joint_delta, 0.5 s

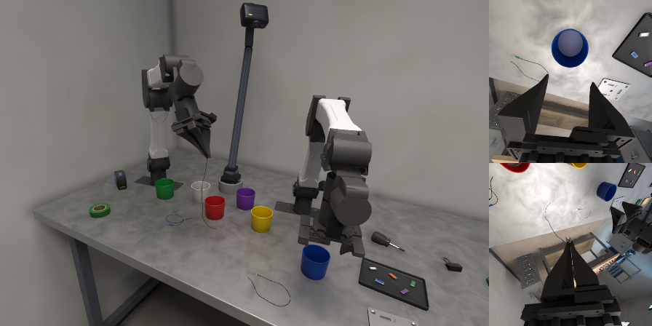R joints 47 12 64 71 85 44, 303 24 261, 31 46 -83, -15 89 43, 3. L joints -9 22 79 77 89 -9, 393 357 115, 3 -1 -100, 0 100 -1, 75. Camera 919 284 507, -90 -23 -37, -27 96 6

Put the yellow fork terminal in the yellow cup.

R631524432514518749497
